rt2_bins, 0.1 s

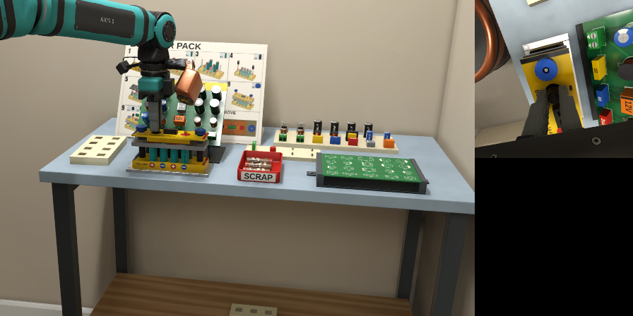R 567 -210 959, 0 -1 -100, 100 -4 0, 15. Camera -696 -525 1312, 94 9 -32, 10 -99 3

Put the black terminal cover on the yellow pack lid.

0 128 128 132 128 128 128 255
